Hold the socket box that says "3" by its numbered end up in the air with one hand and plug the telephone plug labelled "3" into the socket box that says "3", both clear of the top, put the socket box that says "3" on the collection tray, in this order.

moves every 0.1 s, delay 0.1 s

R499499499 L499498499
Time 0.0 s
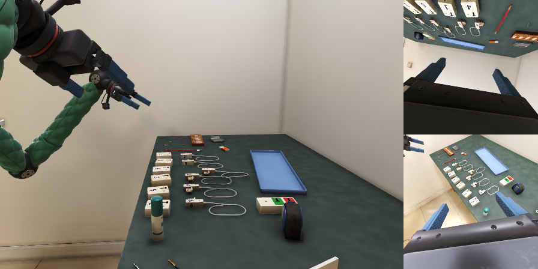C512 R452508381536558573592491462110e428564251 L439533537586547482520500598110e304597535

R499496499 L499495499
R499489498e500492501 L499489499e502490501
R499481498e499484501 L499481499e502482500
R499474498e500478501 L499473499e503476501
R499472499e503477502 L499471498e504475503
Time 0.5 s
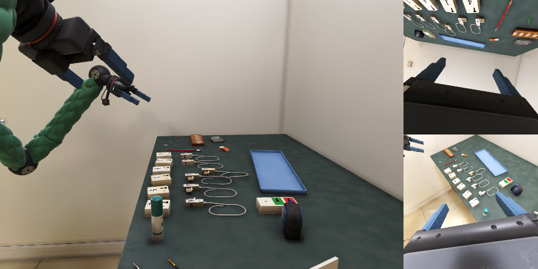C512 R452500381536558573592491462110e428557251 L439526538586547482520500598110e304590535

R499474499e502478502 L499474499e503476503
R499479499e500481501 L499478499e502479501
R499482499e497484500 L499481499e501481499
R499488499e495489499 L499487498e500485497
hold
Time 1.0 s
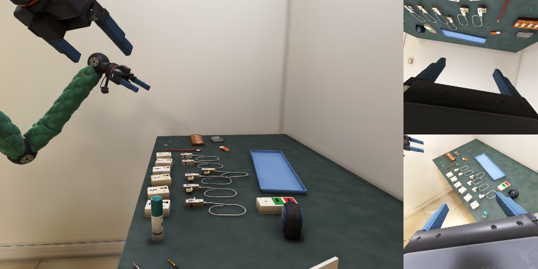C512 R452490381536558573592491462110e428546251 L439515537586547482520500598110e304579535

R499498498
hold
hold
L499498499
R500501503500501500495 L502500497501502500494
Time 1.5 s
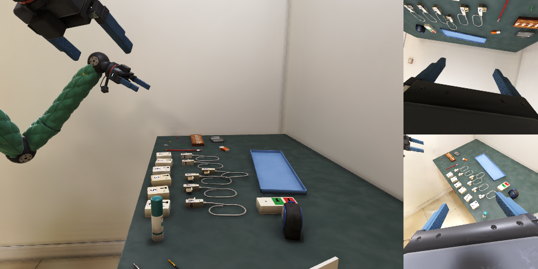C512 R452490381536558573592491462110e428546251 L439516537586547482520500598110e304579535

R503507510500502500500 L508503493501504500500
R508514520500504501494 L516507489501507501490
R512521530500506502500 L522511485502511502500
R514524537500508502495 L527514483503514502495
R515526539499509502500 L528514481503514502500
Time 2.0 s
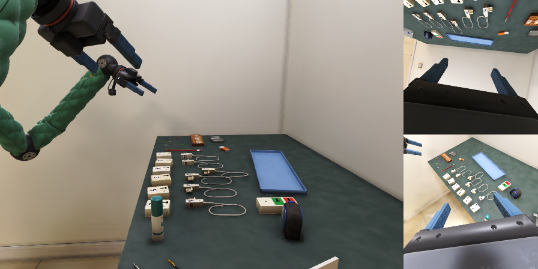C512 R458499394541559570589493454095e432551263 L449521532581550470536498593095e309576538

R515527540499509502495 L530515479503515502495e529493506
R515527540500509502500 L530516478503516502500e533493504
R515527540500508502495 L530516479503516502495e534493504
R515528540499508502500 L531516479503516502500e536492503
R515527540499509501495 L531516479503515502495e539493500
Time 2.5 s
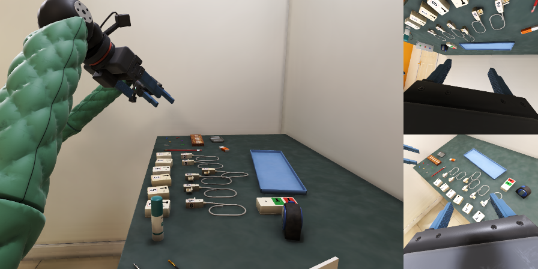C512 R466515416548562562581496441085e436559285 L466531521568555451561495579085e325572541

R515527540500509501500 L531516479503515502500e541493497
R515527539500509502494 L530516480503516503495e542493496
R515527540500509502500 L529515480503516503500e544493494
R515527540500508502495 L530515480503515502495
R515528540499508502500 L531516480503515502500
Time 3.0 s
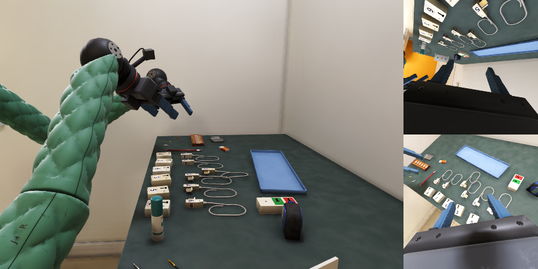C512 R475530439555565553570498429069e437566307 L483541511548561437582495557070e346568539

R515527539499509502495 L530516481503515502496
R515526541500509502500e510489532 L529516480503516502500
R514526540500508501500e523469520 L527518481503515502500
R515527539500508501500e529459519 L526521481504516502500
R516531536500509502500e527459521 L521526482504515502500
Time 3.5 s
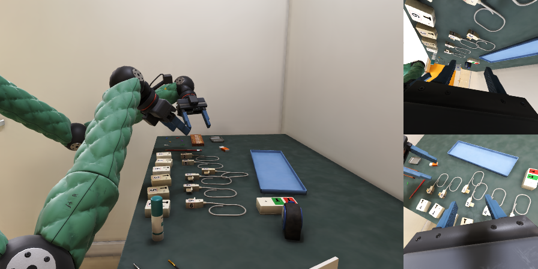C512 R484546461561567542558499419064e444557321 L499552501525566429595496531066e368563532

R516536530500509503500e523460521 L515530483503514502500
R513540521499508503500e519464516 L508532486503513502497
R512542511499508502500e511477513 L503533487503512502497
R510539504500507502500e504491510 L499531490502510502500
R507528501500505502500e503493507 L498523492502507501500
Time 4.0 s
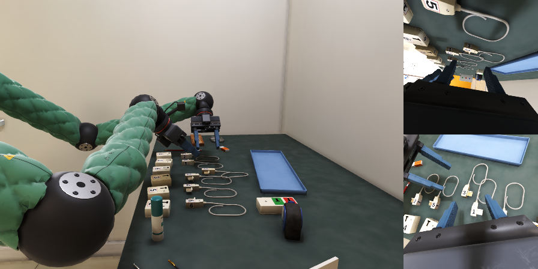C512 R492570472564570531544500410064e452542329 L504571494504570429600500506063e378562526

R504517500500503501500e504491506 L498514495501504500500
R501506499e502495505 L499504498501502500500
R499500499
hold
L499499499
